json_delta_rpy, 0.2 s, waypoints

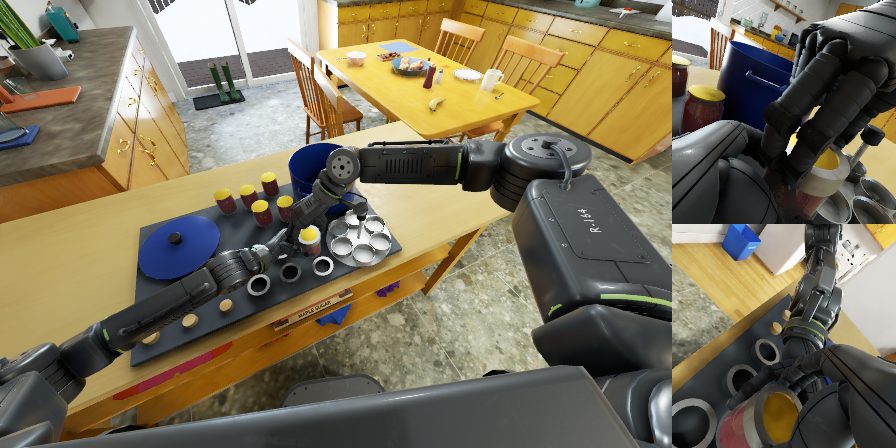R 458 17 127, 5 3 -100, -33 94 1, 48, tips 11 9 104, 21 69 105, 7 71 105, -8 36 47, -19 35 42. L 460 19 83, -3 -89 -45, -100 3 0, 45, tips 12 -11 105, 20 -69 105, 5 -70 105, -8 -34 52, -17 -34 47. Base. Camera 130 -8 583, 61 -8 -79, -12 -99 0

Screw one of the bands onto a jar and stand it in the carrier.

{"right": {"position": {"x": -0.2, "y": 0.2, "z": 1.6}, "rotation": {"roll": 0.0, "pitch": 0.0, "yaw": -11.0}, "grip": 0.42, "thumb": {"thumb_x": 5.1, "thumb_y": 38.2, "thumb_z": -11.1}, "index": {"index_x": -3.6, "index_y": -20.1, "index_z": -3.8}, "middle": {"middle_x": -1.2, "middle_y": -20.4, "middle_z": -5.2}, "ring": {"ring_x": 0.0, "ring_y": -0.8, "ring_z": 0.6}, "little": {"little_x": 0.9, "little_y": -0.6, "little_z": 0.7}}, "left": {"position": {"x": 0.3, "y": 2.6, "z": 0.3}, "rotation": {"roll": 0.0, "pitch": 0.0, "yaw": 7.0}, "grip": 0.38, "thumb": {"thumb_x": 6.0, "thumb_y": -44.0, "thumb_z": -18.0}, "index": {"index_x": -1.8, "index_y": 23.3, "index_z": -5.0}, "middle": {"middle_x": -0.4, "middle_y": 25.3, "middle_z": -8.0}, "ring": {"ring_x": 0.0, "ring_y": 0.0, "ring_z": -2.0}, "little": {"little_x": 0.0, "little_y": 0.5, "little_z": -1.3}}, "base": {"forward": 0.0, "left": -0.1, "turn_left": 0.0}}
